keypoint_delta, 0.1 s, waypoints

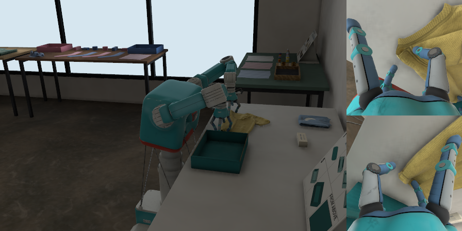R 235 758 1761, 4 100 -2, 96 -4 -27, 51, tips 0 -32 123, 92 0 112, 0 32 123, -95 0 109. L 327 758 2041, 3 100 -1, 96 -3 -28, 51, tips 0 32 123, 94 0 111, 0 -32 123, -96 0 109. Base. Camera 781, -1 35 94, 100 4 0

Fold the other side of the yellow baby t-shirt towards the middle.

R497490500494500501502500499t500500500i504500496m500500500r499500499 L498490502496500501504500499t500500500i502500498m500500500 B500500499
